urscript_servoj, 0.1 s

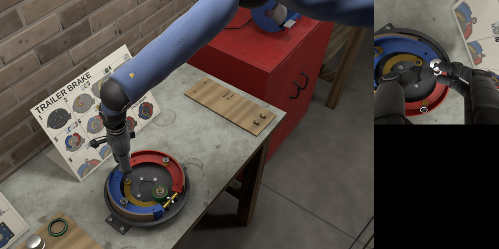R joints 97 3 -135 62 -53 22 -152, 959 -27 94, 4 -4 -100, 60 -80 6, 5, tips 0 -17 159, 15 12 161, -15 10 161. Torso joints 896. Base. Camera 519 645 1140, 21 -63 -74, -95 -30 -1
servoj([1.6981, 0.0533, -2.3506, 1.0855, -0.9292, 0.3913, -2.6517])
rq_move(246)
set_thumb([0.000, -0.017, 0.159])
set_index([0.015, 0.012, 0.161])
set_middle([-0.015, 0.010, 0.161])
set_torso([0.896])
set_base([0.000, 0.000, 0.0000])

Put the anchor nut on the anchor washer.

servoj([1.6910, 0.0515, -2.3529, 1.0793, -0.9257, 0.3889, -2.6525])
rq_move(255)
set_thumb([0.000, -0.011, 0.155])
set_index([0.015, 0.007, 0.158])
set_middle([-0.015, 0.005, 0.158])
set_base([0.000, 0.000, -0.0003])
